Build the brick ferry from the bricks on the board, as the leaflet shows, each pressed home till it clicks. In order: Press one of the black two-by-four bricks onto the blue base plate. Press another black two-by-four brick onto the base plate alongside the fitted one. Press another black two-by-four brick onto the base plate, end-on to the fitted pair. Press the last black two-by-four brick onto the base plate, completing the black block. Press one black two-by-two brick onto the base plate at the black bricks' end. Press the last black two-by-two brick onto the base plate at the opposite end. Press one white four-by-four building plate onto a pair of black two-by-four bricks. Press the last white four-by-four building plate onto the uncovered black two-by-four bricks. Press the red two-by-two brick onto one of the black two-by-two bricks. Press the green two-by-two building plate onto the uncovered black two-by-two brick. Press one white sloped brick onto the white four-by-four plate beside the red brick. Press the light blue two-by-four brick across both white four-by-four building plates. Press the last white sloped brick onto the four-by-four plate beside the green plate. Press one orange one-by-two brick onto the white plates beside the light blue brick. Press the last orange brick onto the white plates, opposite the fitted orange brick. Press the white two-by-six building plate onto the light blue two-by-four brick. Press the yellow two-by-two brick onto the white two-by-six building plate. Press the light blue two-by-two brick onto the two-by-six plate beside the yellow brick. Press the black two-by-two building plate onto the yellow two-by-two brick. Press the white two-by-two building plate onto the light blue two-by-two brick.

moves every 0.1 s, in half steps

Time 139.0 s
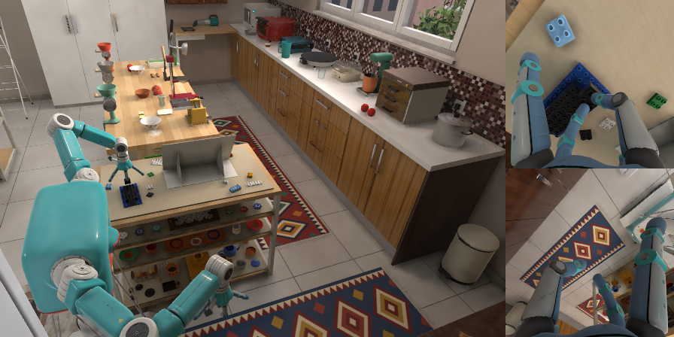C534 R484768422500600500458500591019t500484623i592500612m500516623r404500609e436718365 L337782628498600502458498591009t500512622i587500616m500490621r413500616e283689598

hold
hold
L496498500503500501500
L495500503507502500500
L497506502507502500500
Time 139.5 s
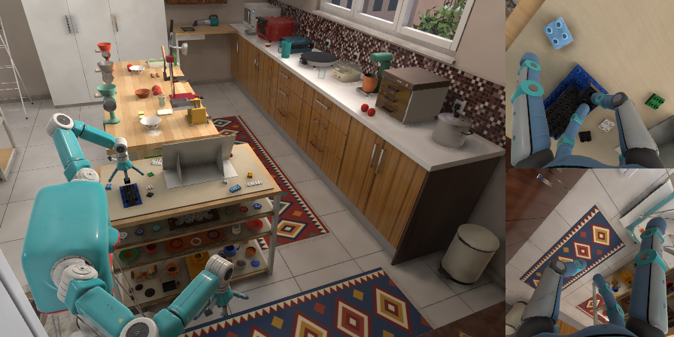C534 R484768422500600500458500591019t500484623i592500612m500516623r404500609e436718365 L337783629498600505459495591009t500512622i587500616m500490621r413500616e283689598

L496514500505500501500
L497522499
L497526499502500499500
L497520499
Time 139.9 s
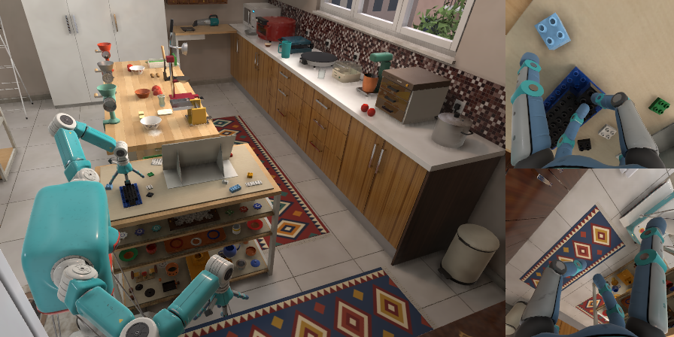C534 R484768422500600500458500591019t500484623i592500612m500516623r404500609e436718365 L337788629497600507459493591009t500512622i587500616m500490621r413500616e285689600

L499512498
hold
hold
hold
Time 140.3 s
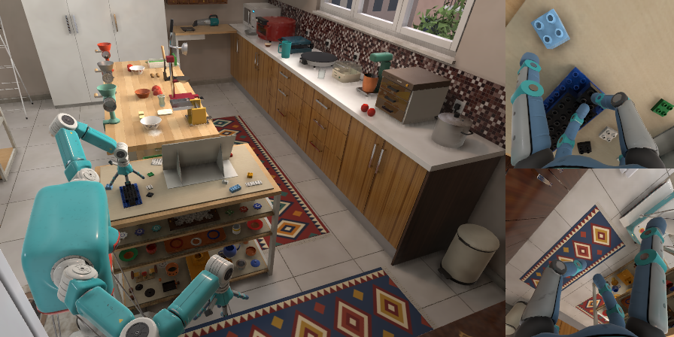C534 R484768422500600500458500591019t500484623i592500612m500516623r404500609e436718365 L337789629497600507459493591009t500512622i587500616m500490621r413500616e285690600

hold
L497498499501498502500
L497502499
L496508498
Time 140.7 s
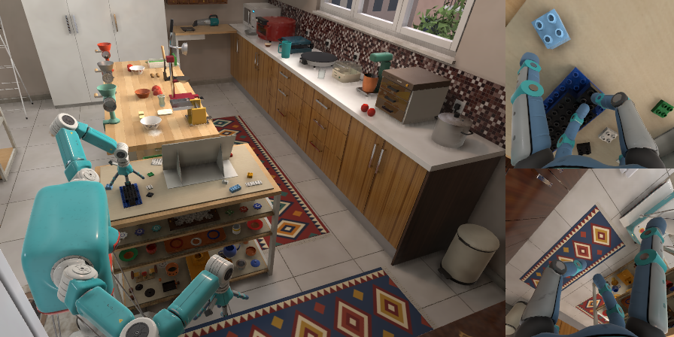C534 R484768422500600500458500591019t500484623i592500612m500516623r404500609e436718365 L337790629497600507458492590009t500512622i587500616m500490621r413500616e286690601

L497514499
L497518499
L497518499
Lt500497499m500503499
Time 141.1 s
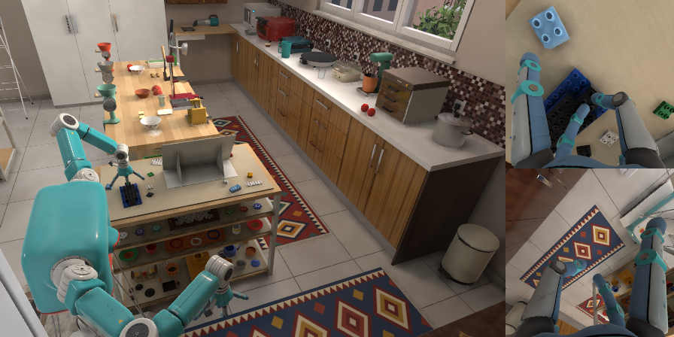C534 R484768422500600500458500591019t500484623i592500612m500516623r404500609e436718365 L337791629497600508458491590009t500512622i587500616m500490620r413500616e287690602

Li499500501m500504499r501500501
R497496502 Lt500496499i498500501r502500501
Lm500505499
L497508499t500498499i501500499m500502500r499500499
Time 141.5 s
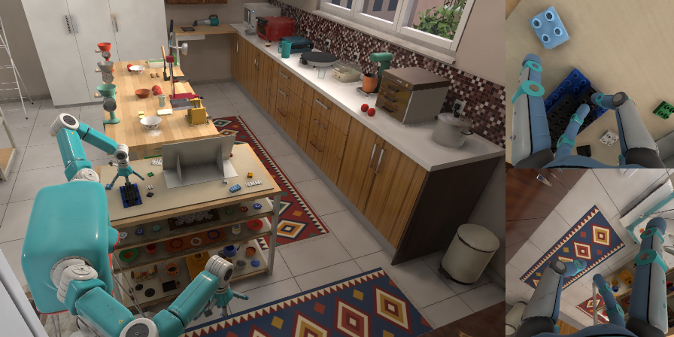C534 R484768422500600500458500591019t500484623i592500612m500516623r404500609e436718365 L337791629497600508458491590008t500512622i585500617m500490621r415500617e287690602

L497504499t500501500i508500494m500497501r492500494
L497500499t500504501i511500492m500494502r489500492
L497496499i509500493m500493503r491500493
L497492499t500505502m500492503e501512509
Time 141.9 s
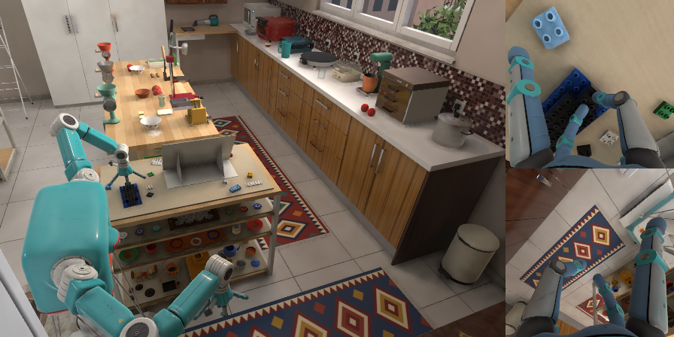C534 R484768422500600500458500591019t500484623i592500612m500516623r404500609e436718365 L337790629496600507458492590015t500515623i595500609m500487622r405500609e286690601

L497488502m500493503
L493480508499494498500t500501500i502500498m500494502r498500498
L491470517499484498500t500499500m500498501
L484458532499474498500m500502500
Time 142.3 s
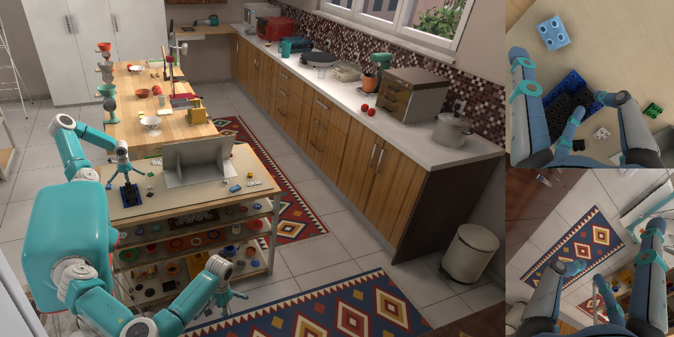C534 R484768422500600500458500591019t500484623i592500612m500516623r404500609e436718365 L336787631497600507453493588022t500517623i595500610m500481624r405500610e284690600

L473450546497468499500m500503499
L465448555497466499500
L461448560499466498500
L455448558499466498500
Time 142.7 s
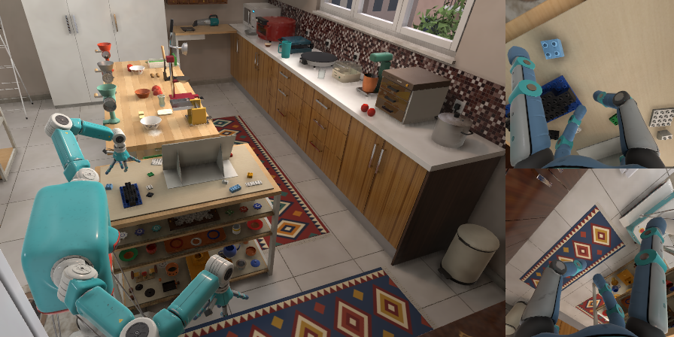C534 R484768422500600500458500591019t500484623i592500612m500516623r404500609e436718365 L329775644496600504431494572019t500516623i595500610m500484623r405500610e282688597

L451450554499466498500
L448462549499466498500
L446476546499466498500e504512511
L442488540499466498500
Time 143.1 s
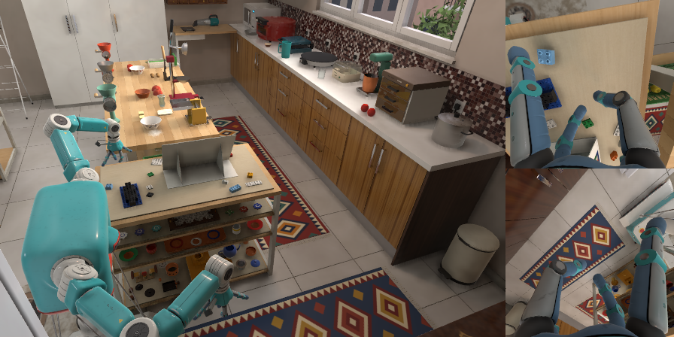C534 R484768422500600500458500591019t500484623i592500612m500516623r404500609e436718365 L318768655497600502415496552019t500516623i595500610m500484623r405500610e281688596

L438496536499466498500
L435498531499466498500
L432498526499466498500
L427498522501466497500
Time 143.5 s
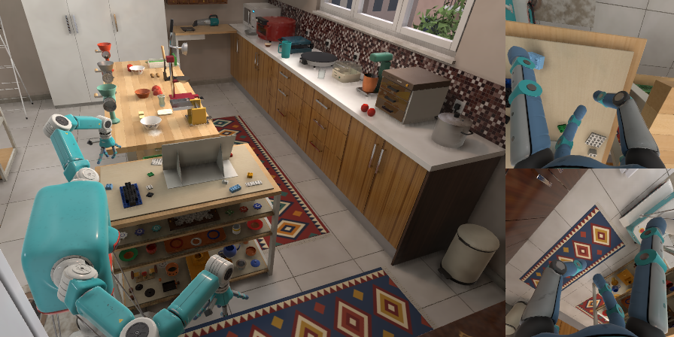C534 R484768422500600500458500591019t500484623i592500612m500516623r404500609e436718365 L304768662498600500404498528019t500516623i595500610m500484623r405500610e281689597

L427498517501466497500
L431498512501466497500
L440498507499468498500t500499499i501500499m500501499r499500499
L455498503500474500500t500495498m500507497r500500499
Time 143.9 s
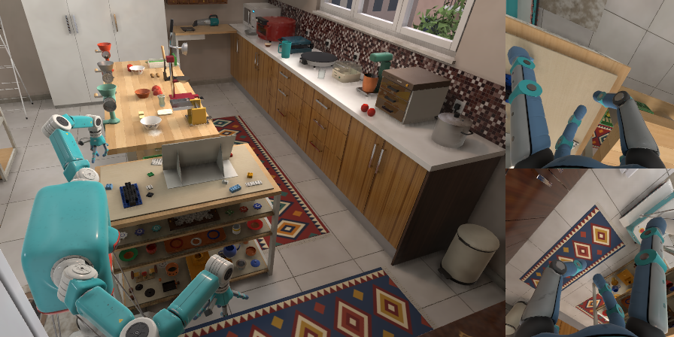C534 R484768422500600500458500591019t500484623i592500612m500516623r404500609e436718365 L291768664500600500400500504017t500515623i595500610m500484623r405500610e280690596

L470498501500484500500t500499500m500501500r499500499e500508504
L484498500500492500500t500497499i501500499m500504499r499500499
Lt500496498i498500501m500506497r501500501
Lt500501501i503500497m500499501r497500497
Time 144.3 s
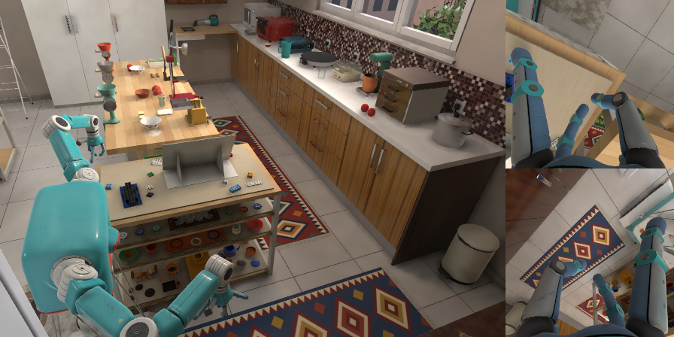C534 R484768422500600500458500591019t500484623i592500612m500516623r404500609e436718365 L288768664500600500400500498008t500511621i592500612m500490621r407500612e279691596

Li503500497
Li506500495r497500497
Li503500497r498500498
Li503500497
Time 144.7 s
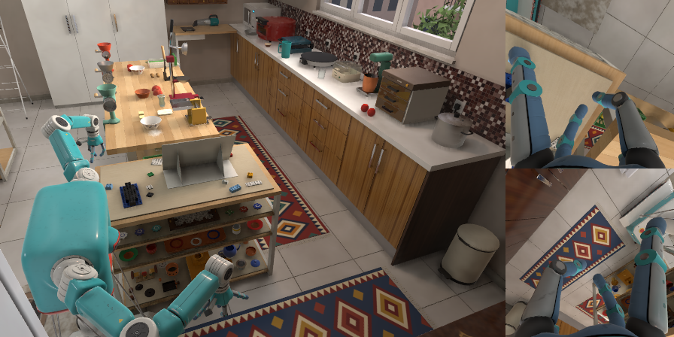C534 R484768422500600500458500591019t500484623i592500612m500516623r404500609e436718365 L288768665500600500400500498014t500514623i594500610m500486623r408500612e279690596

L499500498i502500498m500499500r498500498
Li502500498r498500498
Li502500498r496500496
hold
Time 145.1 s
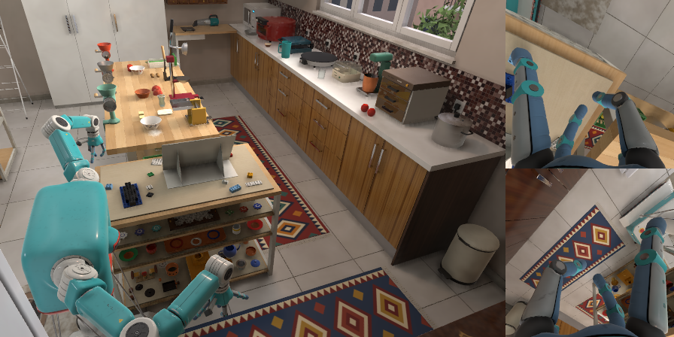C534 R484768422500600500458500591019t500484623i592500612m500516623r404500609e436718365 L288768664500600500400500498015t500514624i593500612m500486623r408500613e279690596

Li502500498
Li502500498 B502500500
B510500500
L500498500i502500498 B521500501
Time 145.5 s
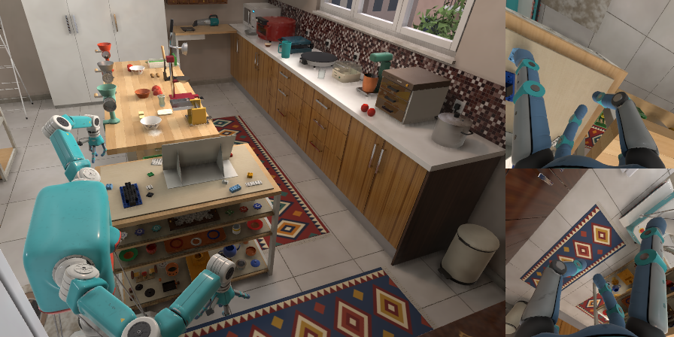C534 R486768423501600500458500591019t500484623i592500612m500516623r404500609e438718366 L291768665500600500400500498015t500514624i592500613m500486623r408500612e281690596

Li502500498 B532500501
Li502500498 B542500502
B551500503
B557500504
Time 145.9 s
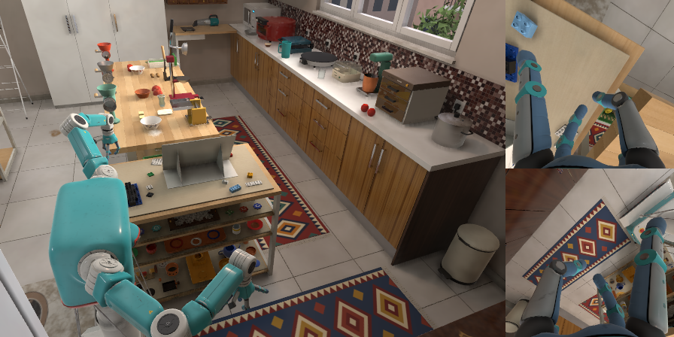C534 R504768430501600500458500591019t500484623i592500612m500516623r404500609e454718372 L309768672500600500400500498015t500514624i590500614m500486623r408500612e297690603

Li504500497 B562501505
B565501506
B567501505
Li503500497 B565501506
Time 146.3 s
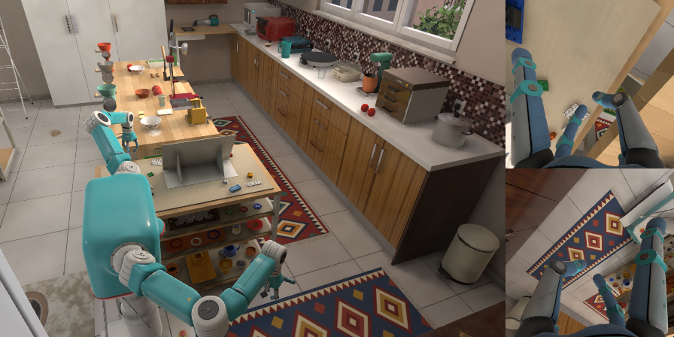C534 R531768440501600500458500591019t500484623i592500612m500516623r404500609e482719384 L335768682500600500400500498015t500514624i593500611m500486623r408500612e324691613

Li503500497 B561501507
Li503500497 B555501507
B547502508
B540502508
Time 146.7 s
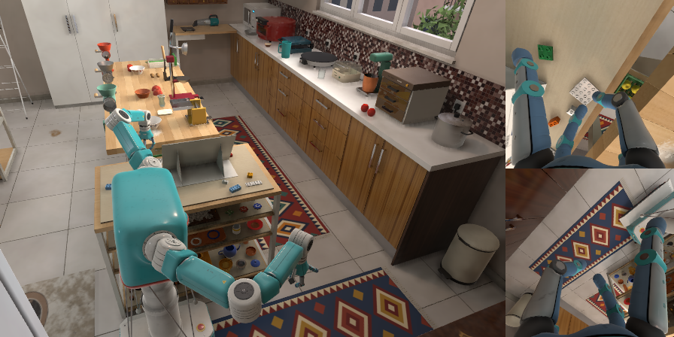C534 R553767454500600499456501590019t500484623i592500612m500516623r404500609e505719393 L353771691500600498400500496015t500514624i593500612m500486623r408500612e344690620

B530502502
B518503495
hold
hold
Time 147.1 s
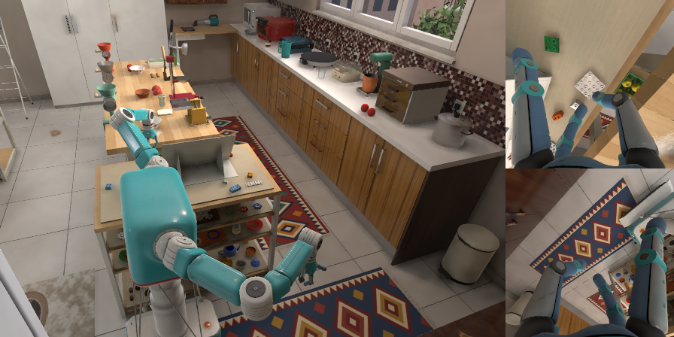C534 R559767454500600500456500590019t500484623i592500612m500516623r404500609e514719396 L358768692500600500400500496015t500514624i593500611m500486623r408500612e350689621

hold
hold
hold
hold
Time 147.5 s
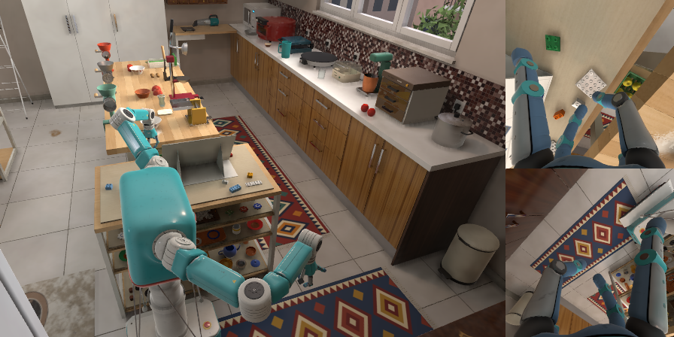C534 R559767453501600500456500590019t500484623i592500612m500516623r404500609e513719395 L359768691500600500400500496015t500514624i593500611m500486623r408500612e351689621

hold
hold
hold
hold
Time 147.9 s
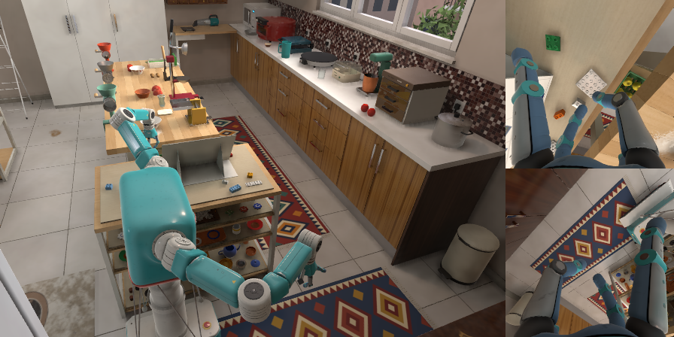C534 R558767452501600500457500590019t500484623i592500612m500516623r404500609e513719395 L359768691500600500400500497015t500514624i593500611m500486623r408500612e351689621

L504494495 B500500500
L502492492
L504504491
L510524494
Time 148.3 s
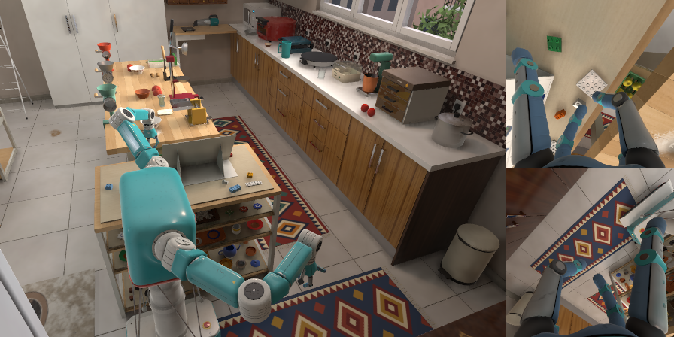C534 R558767452501600500457500590019t500484623i592500612m500516623r404500609e513719395 L359768691500600500400500497015t500514624i593500611m500486623r408500612e351689621

L511552498500502500500
L507572500
L506572503500502500500
L506560503
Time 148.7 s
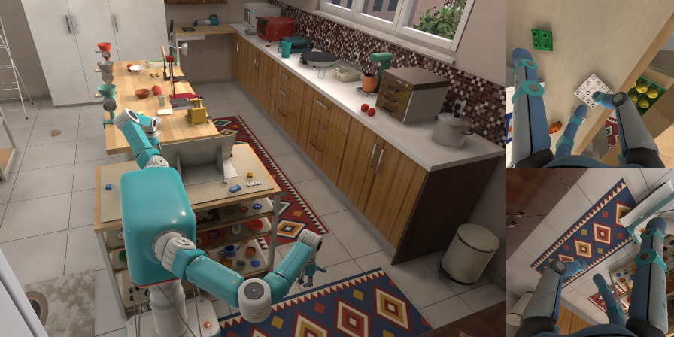C534 R558767453501600500457500590019t500484623i592500612m500516623r404500609e513719395 L360783692500600500400500498015t500514624i593500611m500486623r408500612e354692626

L506542499
L505524497
L504510495
hold
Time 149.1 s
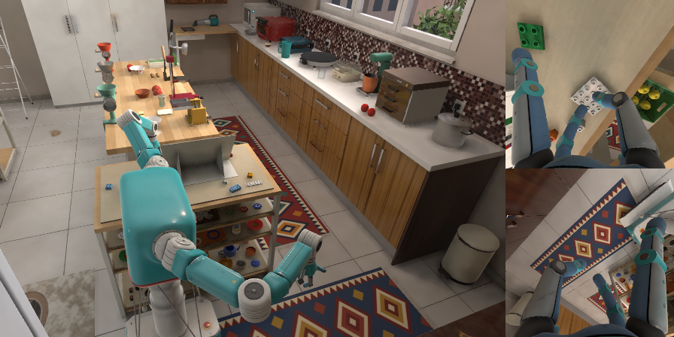C534 R558767453501600500457500590019t500484623i592500612m500516623r404500609e513719395 L360788692500600500400500498015t500514624i593500611m500486623r408500612e356694628

hold
hold
hold
hold
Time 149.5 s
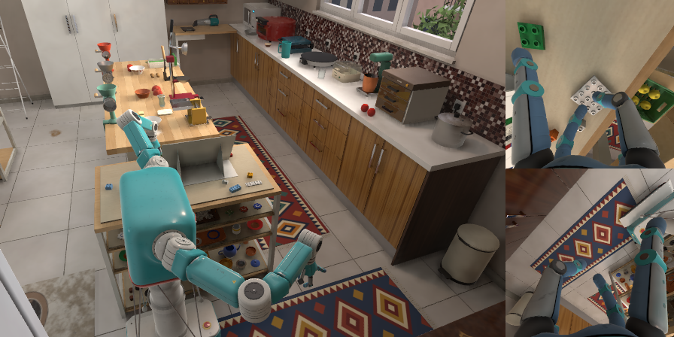C534 R558767453501600500457500590019t500484623i592500612m500516623r404500609e513719395 L360788692500600500400500498015t500514624i593500611m500486623r408500612e356694628

L508500493
hold
hold
L506500494
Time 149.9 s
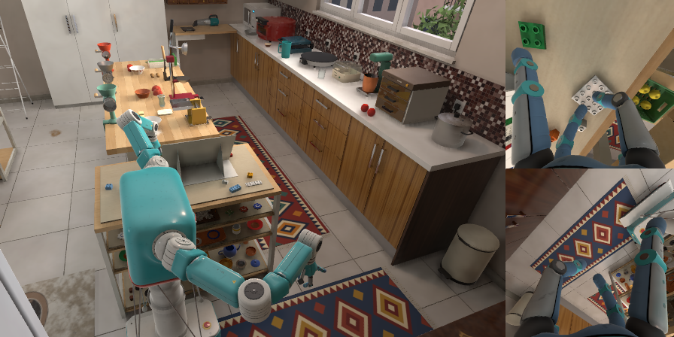C534 R558767453501600500457500590019t500484623i592500612m500516623r404500609e513719395 L361788692500600500400500498015t500514624i593500611m500486623r408500612e356694628

L507508496
L510518497
L512526497500498500500
L511528498
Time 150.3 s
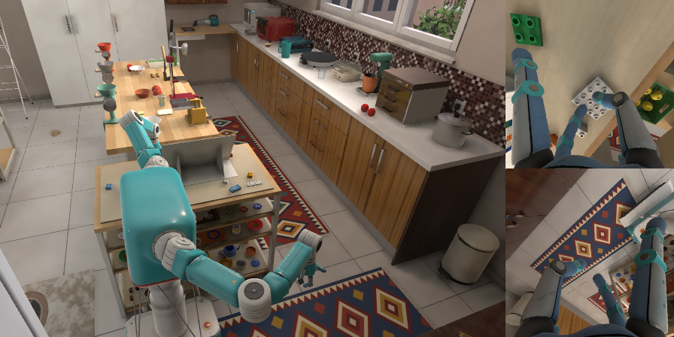C534 R558767453501600500457500590019t500484623i592500612m500516623r404500609e513719395 L362792692500600500400500497015t500514624i593500611m500486623r408500612e357696630

L507522496
L506514494
hold
hold
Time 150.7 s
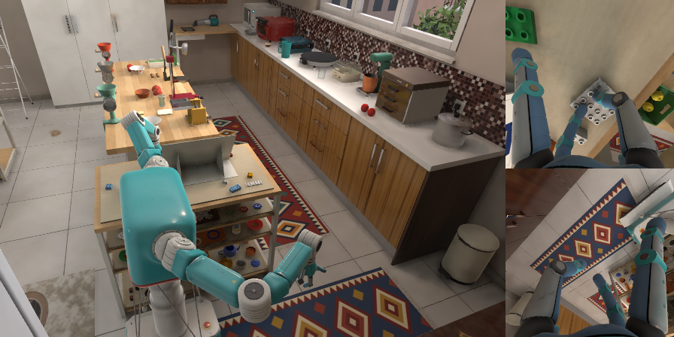C534 R558767453501600500457500590019t500484623i592500612m500516623r404500609e513719395 L362795692500600500400500497015t500514623i593500611m500486623r408500612e359697632

Lt500495499m500504500
hold
Lt500495500m500505500
Lt500498499i503500497m500504498
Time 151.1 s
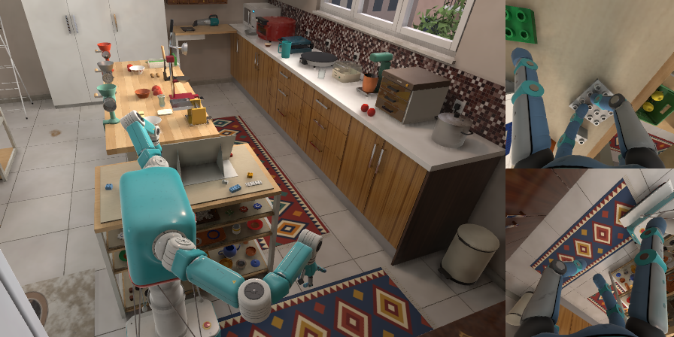C534 R558767452501600500457500590019t500484623i592500612m500516623r404500609e513719395 L362795692500600500400500497008t500510623i593500611m500488624r408500612e359697632

Lt500496498i501500499m500507497r499500499
L503500494t500495498i499500501r501500500
Li498500501m500507497r501500501
Lt500495498i498500501r501500500
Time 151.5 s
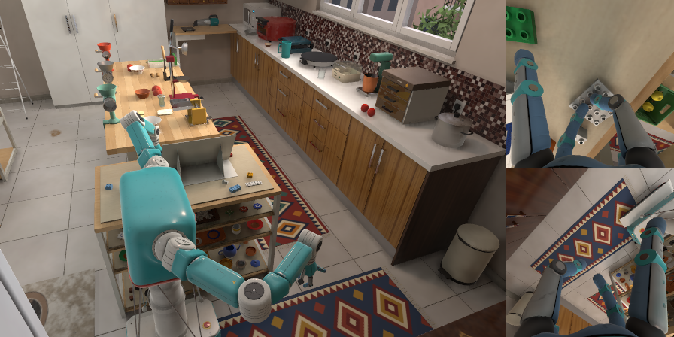C534 R558767452501600500457500590019t500484623i592500612m500516623r404500609e513719395 L362795692500600500400500497008t500510623i590500613m500489623r411500614e359697632

Li498500501m500508496r500500499
R503502498 Lt500494497i494500504m500510495r501500501
R510496501 L504492495r506500504
R520490502 L506480494i494500504r506500504e500510504
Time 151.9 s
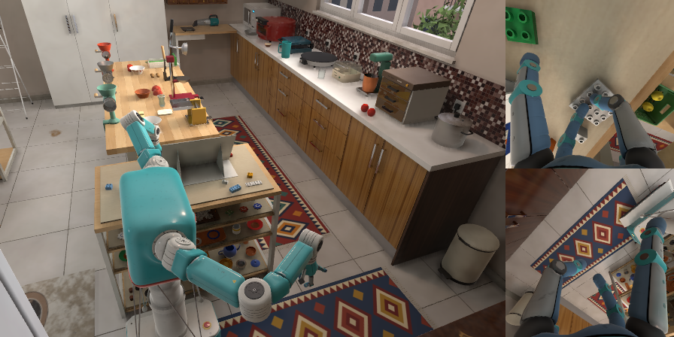C534 R560766453501600500457500590019t500484623i592500612m500516623r404500609e513719395 L362794693500600500400500497007t500510623i585500617m500489623r413500616e359697632

R535480508 L510460494501502502500t500495497i495500503m500508496r503500502
R550468510 L518444492501504502500r502500501
R558454512 L535428489498508501500
R554446513 L553418488497514499500
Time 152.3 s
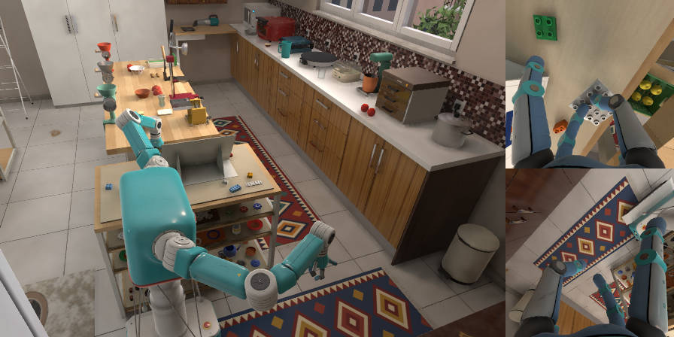C534 R570758455500600500457500590019t500484623i592500612m500516623r404500609e518718403 L368781692500600500400500502007t500510623i582500619m500489623r417500618e355693627

R540456509 L563418484500518500500r502500501
R525474504 L569420483500518500500e498496497
R513490499 L573422483500520500500
L576424484499520498500
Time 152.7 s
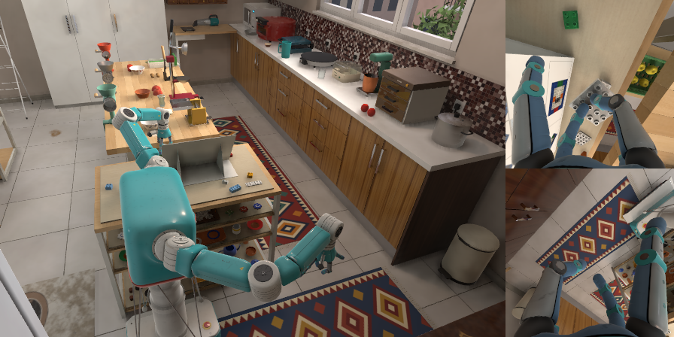C534 R574752456501600500457500590019t500484623i592500612m500516623r404500609e520715409 L382764688500600501402500517007t500510623i582500619m500489623r418500619e353689623

L578428483498520501500
L579430482498522501500
R504504500501500502500 L582432482499522498500
L582434482499522498500
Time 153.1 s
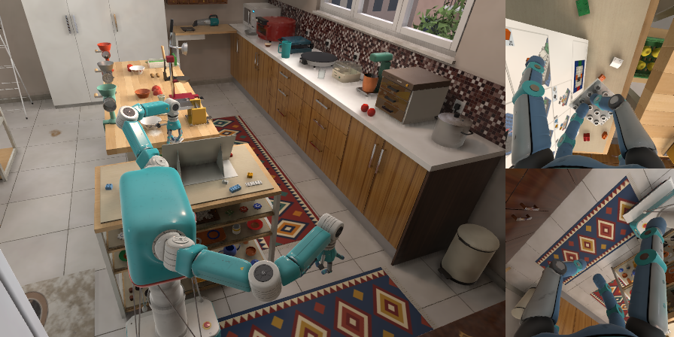C534 R574752456500600500457500590019t500484623i592500612m500516623r404500609e521715409 L398748685500600500406500533007t500510623i582500619m500489623r418500619e355688625

L584436481500522500500
R502502499 L587438479500520500500
L589442478500520500500e544528544
L592446479499520498500
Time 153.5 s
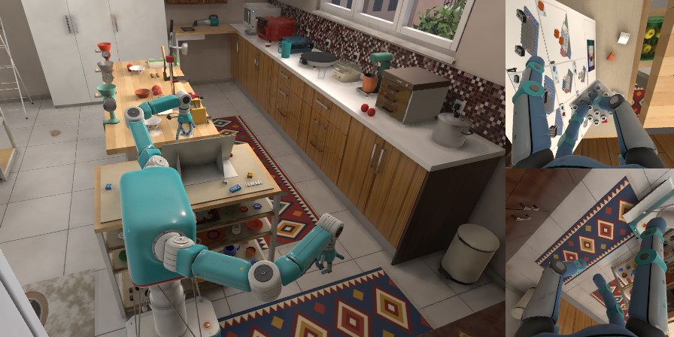C534 R574752456500600500457500590019t500484623i592500612m500516623r404500609e521715409 L416735681500600501412499548007t500510623i582500619m500489623r418500619e362691631

L594450478499520498500
L597456476498520501500
L600464472498520501500
L601472471500518500500
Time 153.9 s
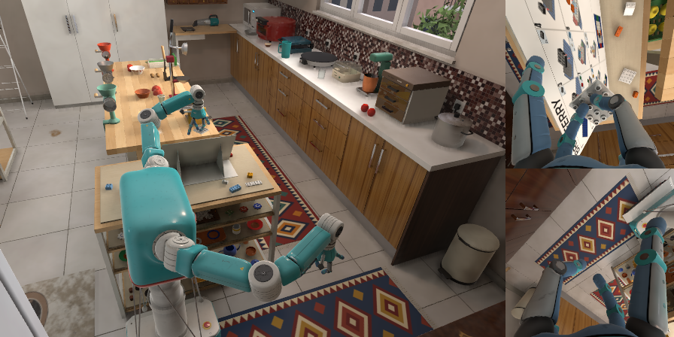C534 R574752456500600500457500590019t500484623i592500612m500516623r404500609e521715409 L437726675500600500420500560007t500510623i582500619m500489623r418500619e377698641

L602480468500518500500
L602486464500518500500e584514521
L600492458500520500500t500494497i499500501m500509495r502500501e575502510
L596496451500520500500e569498504
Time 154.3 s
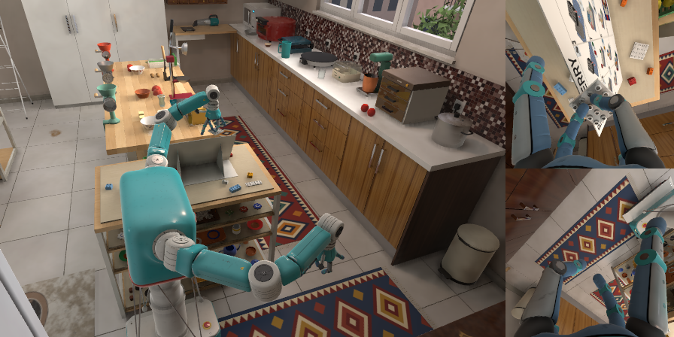C534 R574752456500600500457500590019t500484623i592500612m500516623r404500609e520715409 L458723667500600500430500571007t500510623i581500619m500489623r419500619e396701645

L590502441500522500500e556492497
L583504431500524500500e547484493
L572508421500526500500e535488493
L562516415502526499500e528494496
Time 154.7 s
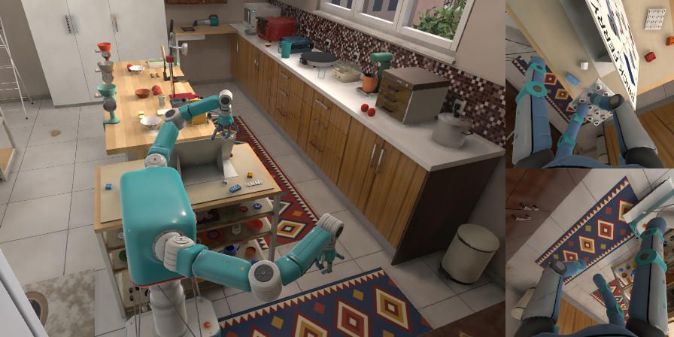C534 R574752456500600500457500590019t500484623i592500612m500516623r404500609e521715409 L474724652499600500444499583007t500510623i581500620m500489623r420500619e409698644

L555528412500522500500e524504498
L553536412500518500500e527510498
L550542415500514500500e527512498
L549546416499512498500
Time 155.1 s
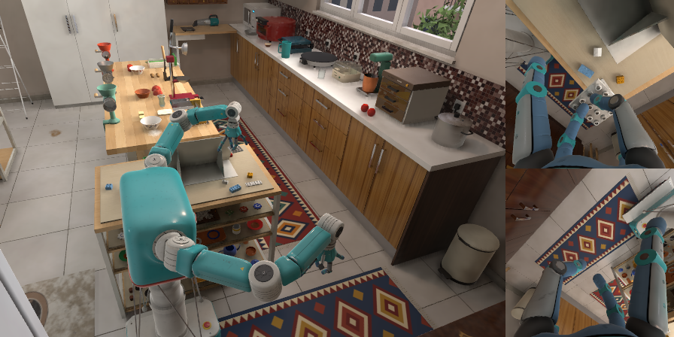C534 R574752456500600500457500590019t500484623i592500612m500516623r404500609e521715409 L485732634499600501455499589007t500510623i581500620m500489623r420500619e417698642

L548550419499512498500
L548554419500510500500
L547556422500508500500
L545556425500506500500
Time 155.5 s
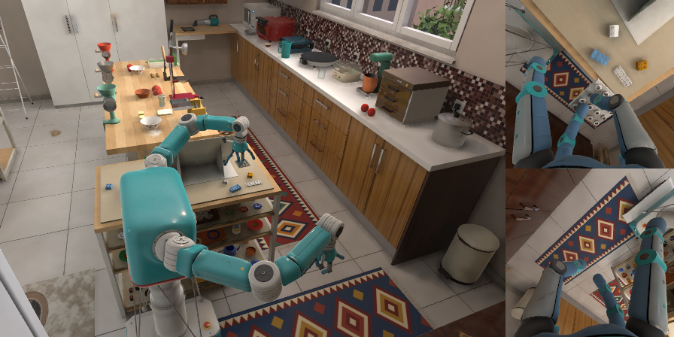C534 R574752456500600500457500590019t500484623i592500612m500516623r404500609e521715409 L494744616500600501461499592007t500510623i581500620m500489623r420500619e428702640

L537550437500506500500
L529542451
L519532468500502500500
L512522484
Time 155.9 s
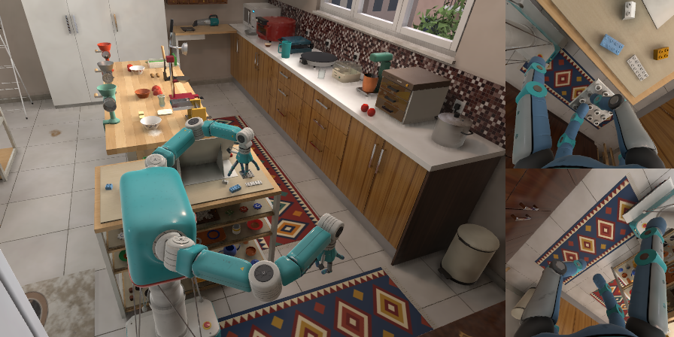C534 R574752456500600500457500590019t500484623i592500612m500516623r404500609e521715409 L499752607500600501463499593007t500510623i581500620m500489623r420500620e437706637

hold
L501502497
hold
hold
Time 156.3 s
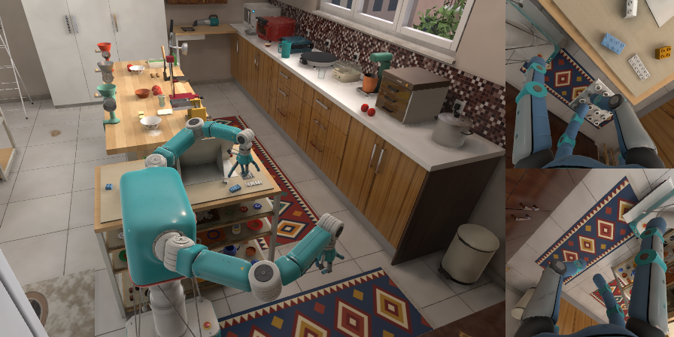C534 R574752456500600500457500590019t500484623i592500612m500516623r404500609e521715409 L499753607500600501463499593007t500510623i581500620m500489623r420500619e437707637

hold
hold
R504502500 L502502499
R506504499
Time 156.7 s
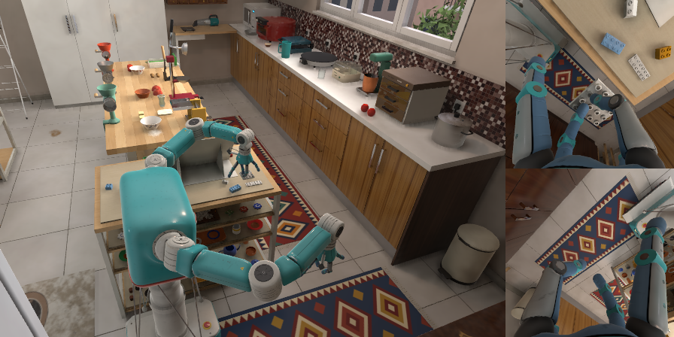C534 R574752456500600500457500590019t500484623i592500612m500516623r404500609e521715409 L499753607500600501463499593007t500510623i581500620m500489623r420500620e437707637

hold
hold
R502502499
hold
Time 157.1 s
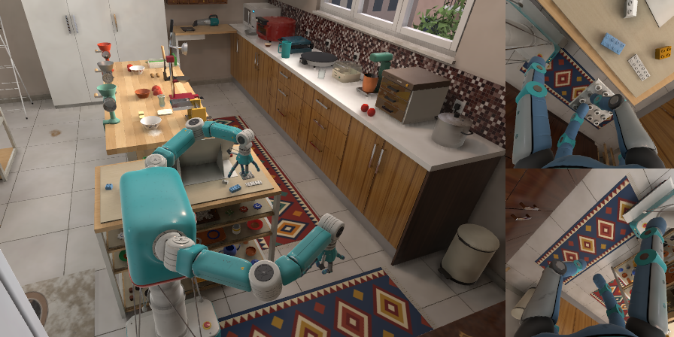C534 R575752456500600500457500590019t500484623i592500612m500516623r404500609e521715409 L499753607500600501463499593007t500510623i581500620m500489623r420500620e437707637

B502500500
B507500499
B514500497
L505504501498502501500 B521500495
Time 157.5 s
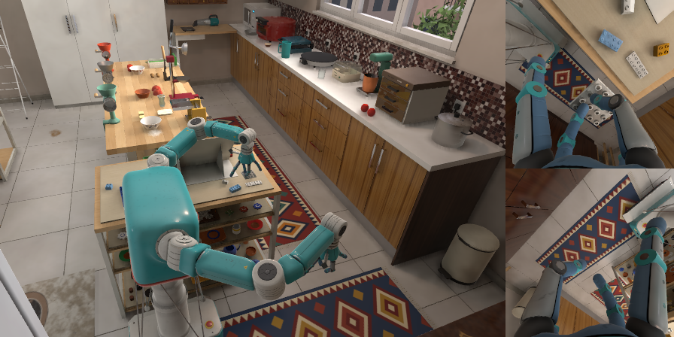C534 R578752458500600500457500590019t500484623i592500612m500516623r404500609e524715410 L503753608500600501464499593007t500510623i581500620m500489623r420500620e440707638

B528500492
L504502500 B535499489
B541499487
B547498489
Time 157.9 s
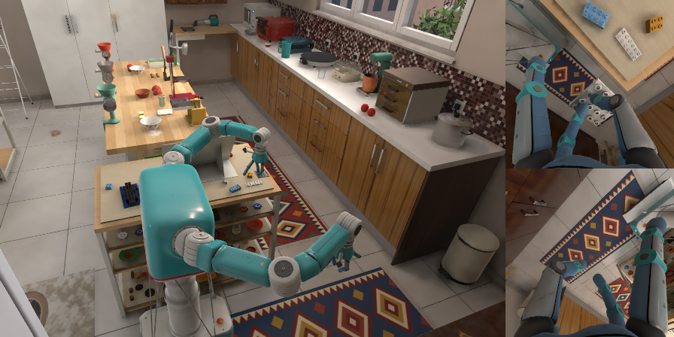C534 R593752459500600500459500591019t500484623i592500612m500516623r404500609e535715413 L522753612500600500467500594007t500510623i581500620m500489623r420500620e457707643

B553498491
B559497492
B563497493
B566497494
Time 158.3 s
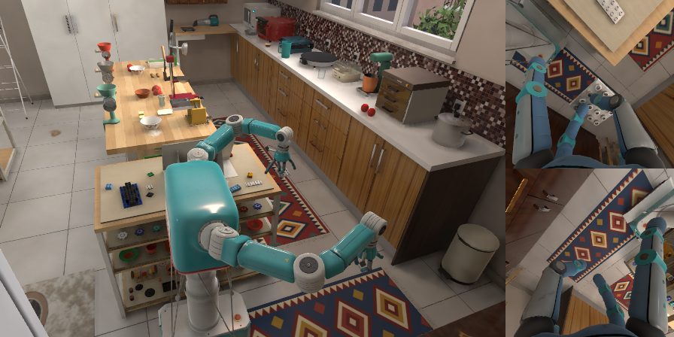C534 R615752461500600500464500593019t500484623i592500612m500516623r404500609e554715417 L551753617500600500471500596007t500510623i581500620m500489623r420500620e487707650

B569497495
B571497494
B572496495
B572496497
